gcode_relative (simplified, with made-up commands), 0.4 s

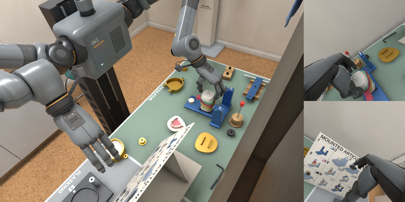R 469 -379 309, -1 0 -100, 98 -17 -1, 96, tips 17 -13 122, 29 106 123, 6 107 125, -18 107 121. L 567 95 121, 2 -1 -100, -100 -3 -2, 56, tips 17 -9 124, 27 -82 125, 6 -82 125, -13 -40 66. Base. Camera 789 -471 766, -47 47 -75, 80 59 -14

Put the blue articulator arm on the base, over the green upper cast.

T2 G91 G1 X14.4 Y24.3 Z56.5 A0.0 B0.0 C0.0 S35.3
T2 M100 (thumb) 0.6 -9.7 -1.0
T2 M100 (index) -0.9 4.6 -0.5
T2 M100 (middle) 0.0 4.9 -1.0
T2 M100 (ring) 0.2 -0.4 -0.9
